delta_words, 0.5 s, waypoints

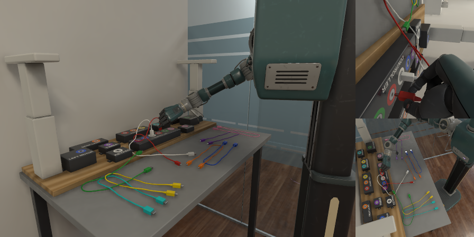R -90 299 1094, -70 64 33, -47 -6 -88, 2, tips 16 33 124, 16 57 126, 7 44 66, -10 42 59, -22 41 53. Base. Camera 402, 0 23 97, 100 1 0

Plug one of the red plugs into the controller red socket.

R left 6 down 8 tipaway 0 close 2t501506498i501494498m500500499r500499500l501500499 B500500500
